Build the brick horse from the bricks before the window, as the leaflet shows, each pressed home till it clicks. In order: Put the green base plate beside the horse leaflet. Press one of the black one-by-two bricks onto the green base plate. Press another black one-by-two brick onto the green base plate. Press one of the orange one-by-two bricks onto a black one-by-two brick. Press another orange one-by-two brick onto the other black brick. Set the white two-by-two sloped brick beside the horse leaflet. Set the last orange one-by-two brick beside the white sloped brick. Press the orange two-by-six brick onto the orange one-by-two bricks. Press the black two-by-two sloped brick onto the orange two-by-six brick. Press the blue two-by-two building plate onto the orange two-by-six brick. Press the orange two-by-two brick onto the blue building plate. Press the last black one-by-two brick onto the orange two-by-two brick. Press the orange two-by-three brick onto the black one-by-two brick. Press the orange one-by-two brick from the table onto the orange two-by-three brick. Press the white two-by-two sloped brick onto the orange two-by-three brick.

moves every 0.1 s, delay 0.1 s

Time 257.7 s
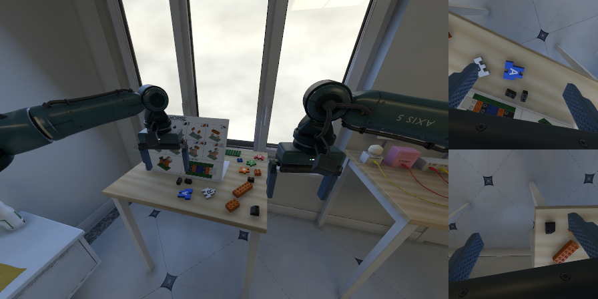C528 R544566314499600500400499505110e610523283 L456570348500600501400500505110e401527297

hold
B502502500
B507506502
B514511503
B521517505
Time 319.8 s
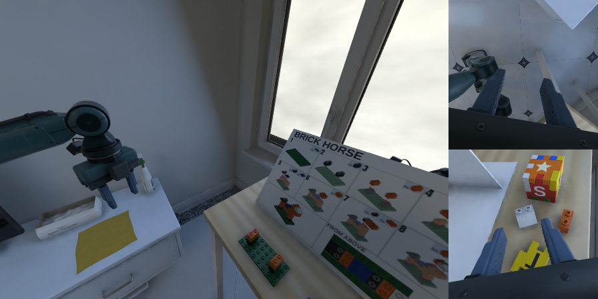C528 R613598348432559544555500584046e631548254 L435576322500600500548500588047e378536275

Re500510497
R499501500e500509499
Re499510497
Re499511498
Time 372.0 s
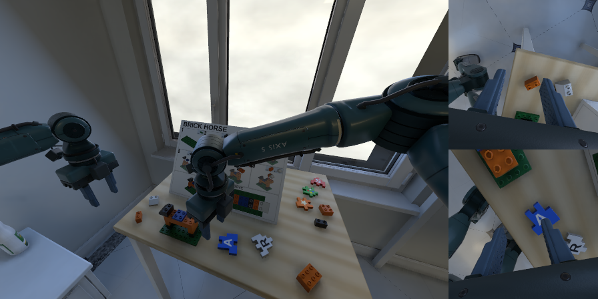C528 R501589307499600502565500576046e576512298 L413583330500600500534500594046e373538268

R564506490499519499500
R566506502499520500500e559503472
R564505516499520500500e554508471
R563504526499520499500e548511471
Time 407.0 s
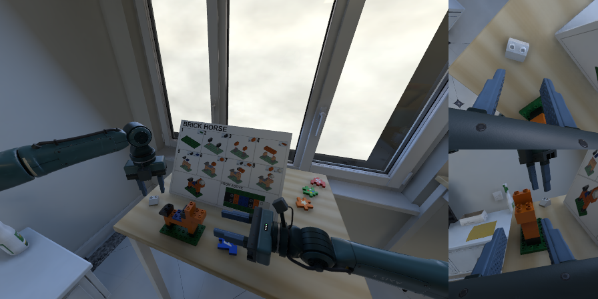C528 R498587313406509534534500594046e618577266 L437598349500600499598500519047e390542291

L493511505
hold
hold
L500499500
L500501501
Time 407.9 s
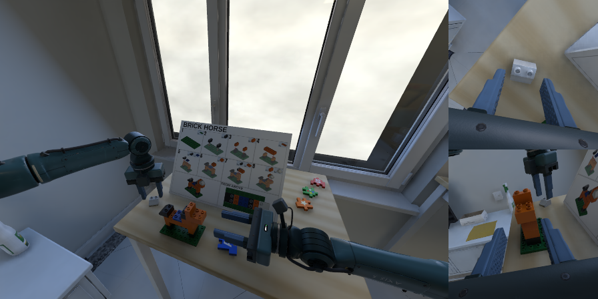C528 R498588313406509534534500594046e618577266 L435607352500600500598500519047e391545292

L500515500
L500509500
hold
hold
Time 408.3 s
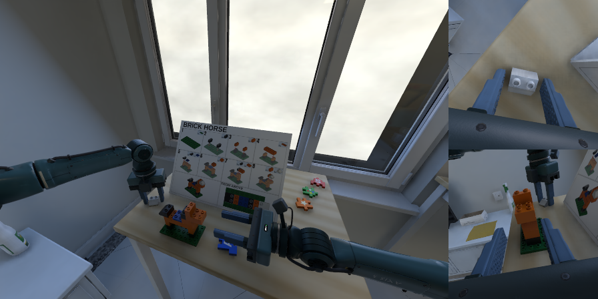C528 R498588313406509534534500594046e618577266 L435611352500600500598500519047e391547292

hold
L500500500500500500460
L500500500500500500460
L500500500500500500460
L500500500500500500465
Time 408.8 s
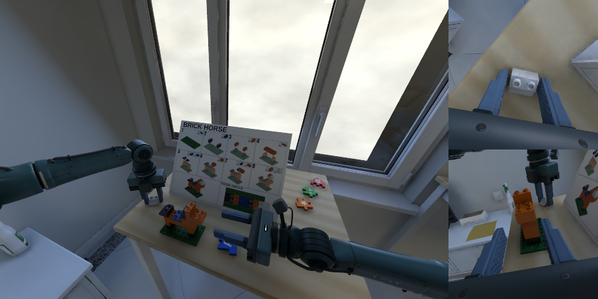C528 R498588313406509534534500594046e618577266 L435610352500600500598500519032e391547292

hold
hold
L500498500
L500490500
L501479500500499500500
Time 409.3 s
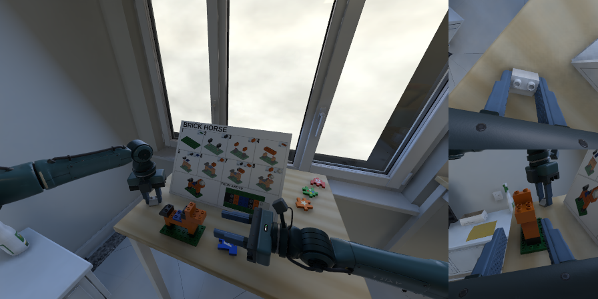C528 R498588313406509534534500594046e618577266 L435610352500600500598500519031e391546292

L504469498500492500500
L508463495500485500500e500482499
L518461488499480500500
R500500500 L529461481499477500500
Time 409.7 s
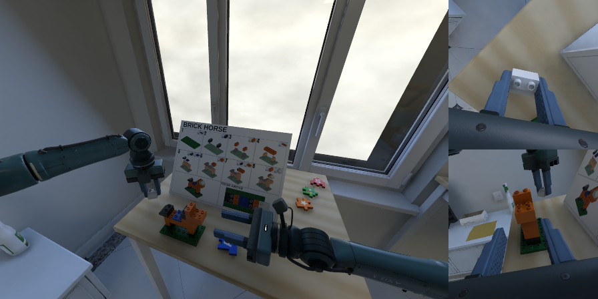C528 R498587313406509534534500594046e618577266 L437596350500600501594500533031e391539291

L539467474500475500500
L544475470500474500500
L546480468499474500500
L547482468499474500500e518485512
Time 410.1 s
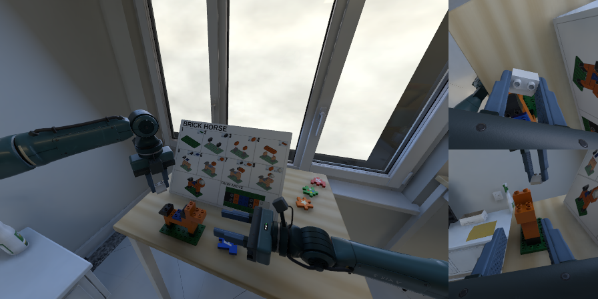C528 R498587313406509534534500594046e618577266 L454583339500600501576500564031e395534294

L546482469500474500500e520483512
L544483470500476500500e522484512
L540486472499478499500e523485511
L535490476499481499500e522488510
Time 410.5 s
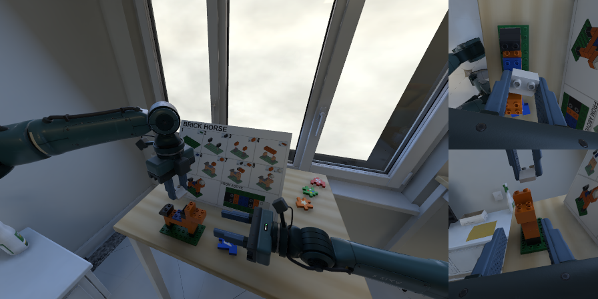C528 R498587313406509534534500594046e618577266 L475575324500600500546500589031e404527299

L527497482500487500500
L520503487500493500500
L510503493
hold
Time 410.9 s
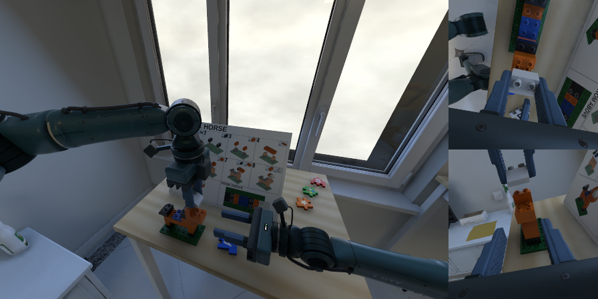C528 R498587313406509534534500594046e618577266 L483575318500600500534500594031e410525302

L500500500
hold
R498501501 L500502500
R489503506500501500500 L500509500
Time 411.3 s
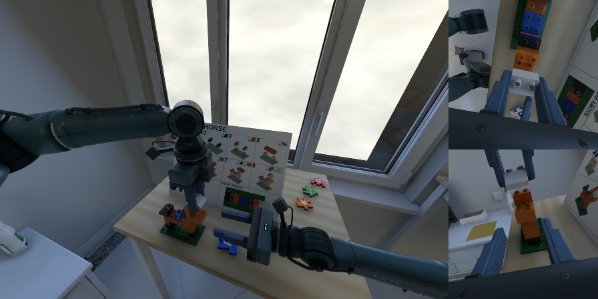C528 R498587313406509534534500594046e618577266 L483575318500600500534500594031e410525302

R479506511 L499516501
R471506513e472525514 L498516501
R468504512e469523516 L499514500
R474502510e474519511 L499509500
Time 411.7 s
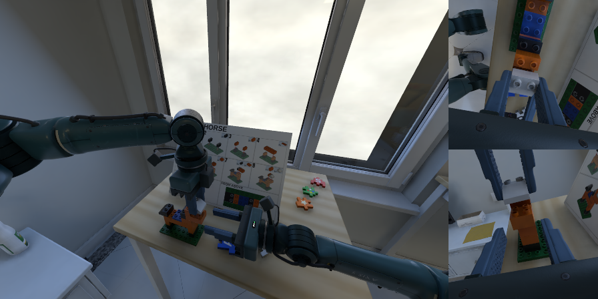C528 R489589318406509534534500594046e607587272 L483581318500600500534500594031e410529303

R482502507 L500505500
R491500503
hold
R500500500
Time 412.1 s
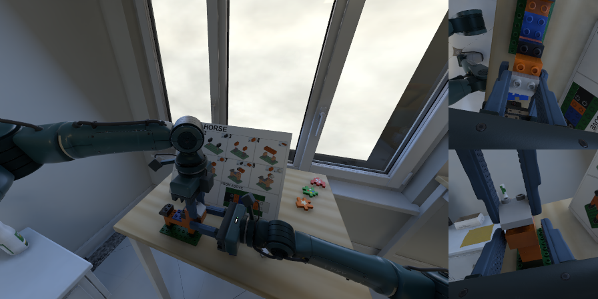C528 R482590320407509535535500594046e602591273 L483583318500600500534500594031e410529303

R500500500500500500460
R500500500500500500460
R500500500500500500460
R500500500500500500464
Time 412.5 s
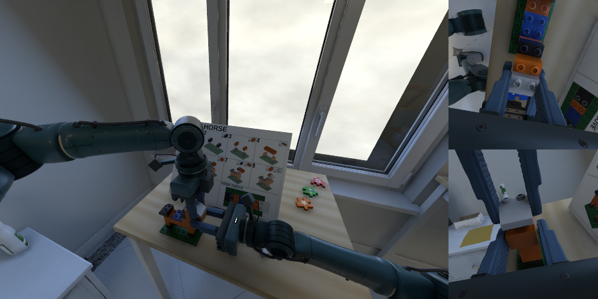C528 R482590320407509535535500594031e602591273 L483583318500600500534500594031e410529303

hold
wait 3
L500500501
L499500501
hold
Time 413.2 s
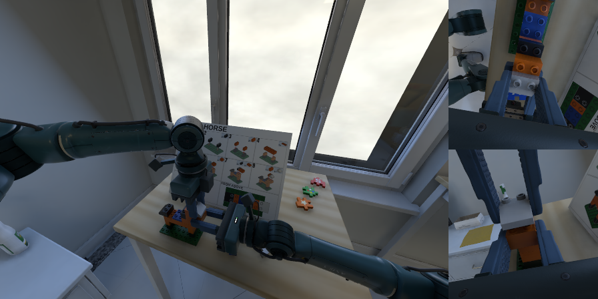C528 R482590320407509535535500594031e602591273 L483583319500600500534500594031e410529303

hold
hold
L500500500499500501500
L500501500
L500503500
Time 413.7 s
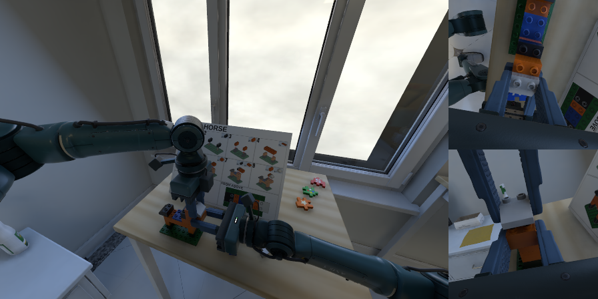C528 R482590320407509535535500594031e602591273 L483583319499600499534501594031e410529303

L499505500
L500508500
L500510500
L499509500
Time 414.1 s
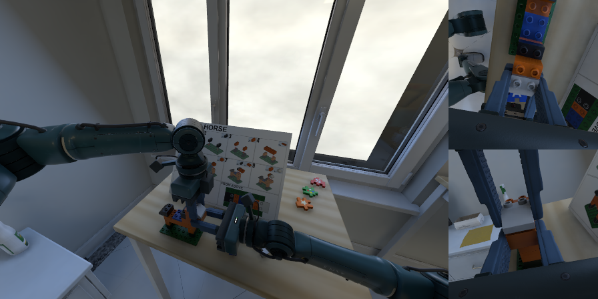C528 R482590320407508535535501594031e602591273 L483585319499600499534501594031e410530303

hold
L499503500
L499500500
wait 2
L500499500
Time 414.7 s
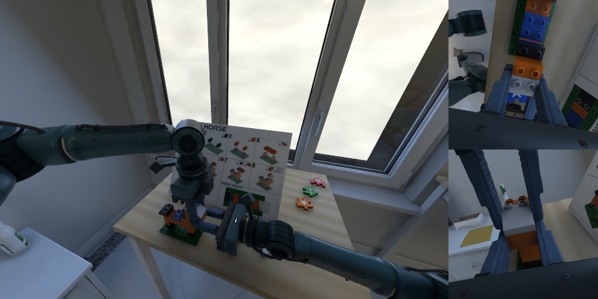C528 R482590320407509535535501594031e602591273 L483585318499600499534501594031e410530303

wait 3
R500500500501500500515 L500500500499500501510
hold
L500500500500500500500
hold
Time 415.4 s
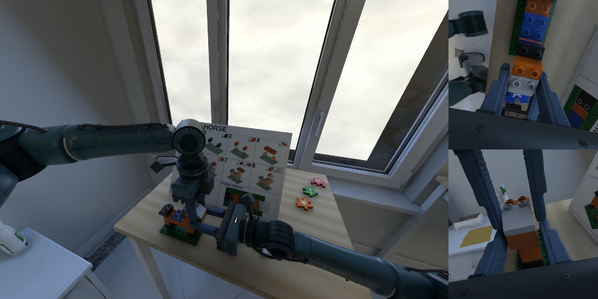C528 R482590320407508535535500594046e602591273 L483585318499600498534502594041e410530303

R505500498 L500494500
R514499495 L500483500
R523498492 L494475497500500500505
R529498490 L483476490e484487488
